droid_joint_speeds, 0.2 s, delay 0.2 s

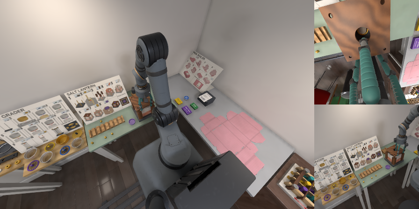R joints 16 -16 14 137 -8 33 -38, 462 -38 180, 1 1 -100, 49 -87 0, 78. Torso joints 875. Base. Camera 2 131 839, 50 -31 -81, -52 -85 0

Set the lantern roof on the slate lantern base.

[-0.01, 0.01, 0.17, 0.06, 0.05, -0.28, 0.09, 0.45, 0.000, 0.000, 0.000, 0.00]
